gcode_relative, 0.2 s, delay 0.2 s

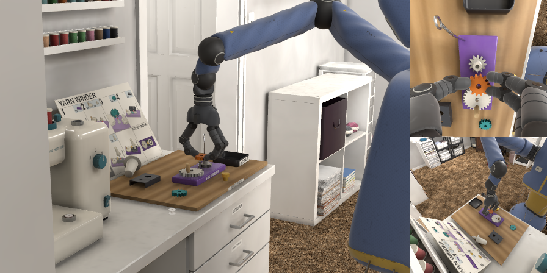R 771 12 855, 1 0 -100, -98 -19 -1, 28, tips 0 -26 158, 15 24 159, -15 25 160. Camera -577 1587 1426, 63 -74 -23, -76 -65 0

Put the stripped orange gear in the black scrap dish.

G91 G1 X-14.4 Y-41.3 Z5.6 A-2.7 B-5.0 C9.7 S13.0
